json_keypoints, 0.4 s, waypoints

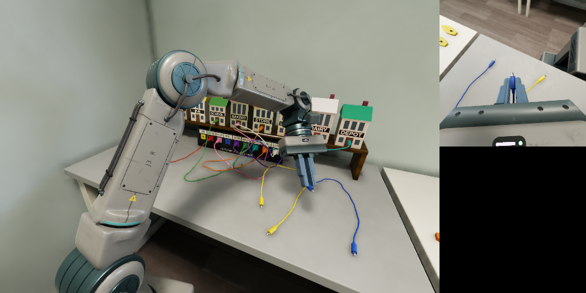R 350 -390 129, -60 -22 -77, -34 94 0, 10. Base. Camera -112 -253 430, 88 19 -43, 21 -98 1
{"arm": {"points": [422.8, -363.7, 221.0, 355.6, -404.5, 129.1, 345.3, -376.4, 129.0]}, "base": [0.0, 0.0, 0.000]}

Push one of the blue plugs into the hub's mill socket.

{"arm": {"points": [451.2, -269.3, 250.8, 405.2, -331.6, 158.6, 390.7, -317.8, 158.6]}, "base": [0.2, 0.0, 0.000]}
